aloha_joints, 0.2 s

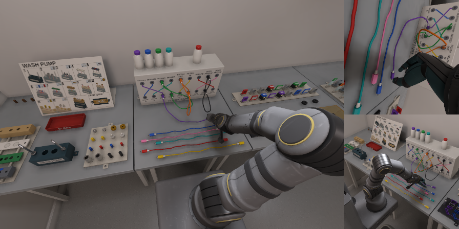R joints 93 21 67 142 0 -14 -91, 420 -164 68, 31 -61 -73, 79 60 -16, 11, tips 13 23 105, 13 56 105, 6 37 63. Torso joints 568. Base. Head -10 51. Camera 14 145 675, 62 -11 -78, -17 -98 0
[1.631, 0.358, 1.166, 2.478, 0.008, -0.253, -1.591, 0.14, 0.013, 0.023, 0.105, 0.013, 0.056, 0.105, 0.006, 0.037, 0.063, 0.568, 0.000, 0.000, 0.000, -0.174, 0.889]

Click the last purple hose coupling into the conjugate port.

[1.175, 0.437, 0.840, 2.363, 0.426, -0.453, -1.744, 0.14, 0.012, 0.023, 0.105, 0.013, 0.057, 0.105, 0.006, 0.037, 0.063, 0.568, 0.000, 0.000, 0.000, -0.175, 0.889]
